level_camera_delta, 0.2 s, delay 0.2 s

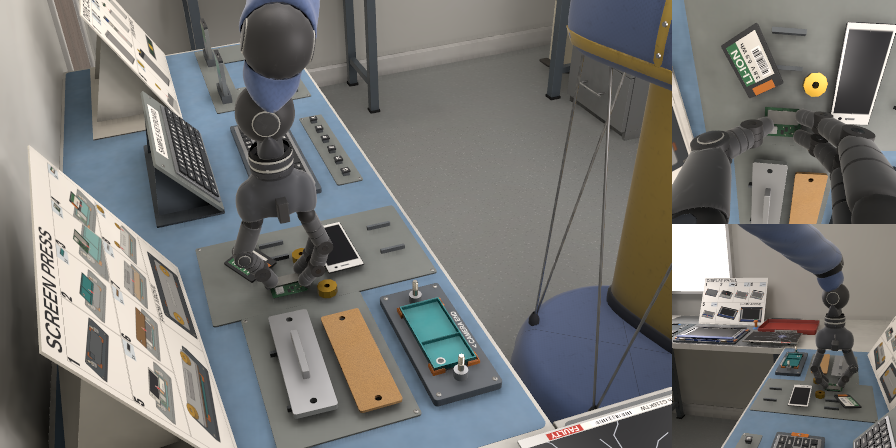R -118 672 845, 0 100 0, 96 0 29, 27, tips 0 -25 176, 15 24 178, -15 24 178. Camera 703, -4 57 82, 100 7 0

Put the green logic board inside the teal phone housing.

R500500500500500500490t500505500i500495500m500494500
